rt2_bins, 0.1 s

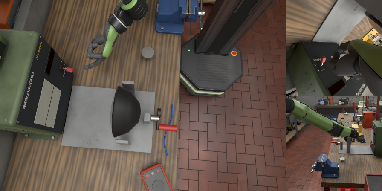R 437 -735 1065, 19 -98 -10, 78 21 -59, 0, tips 33 78 94, 29 110 121, 5 40 64, -10 38 59. Camera 739 -514 1627, -28 -1 -96, -8 100 2

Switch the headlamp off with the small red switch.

0 127 141 130 125 137 136 255 128 128 128 128 128 128 128 128 128 128 128 128
